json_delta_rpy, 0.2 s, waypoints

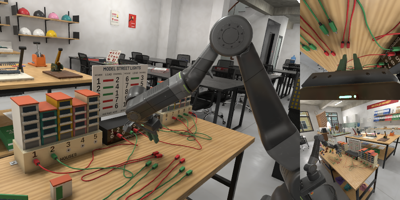R 578 55 79, 0 -50 -87, 100 1 0, 20. Base. Camera 49 663 466, 66 -71 -26, -71 -70 8

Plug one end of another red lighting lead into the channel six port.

{"arm": {"position": {"x": -5.9, "y": 1.9, "z": -1.8}, "rotation": {"roll": -0.1, "pitch": 0.6, "yaw": -3.0}}, "base": {"forward": 0.1, "left": 0.0, "turn_left": 0.0}}
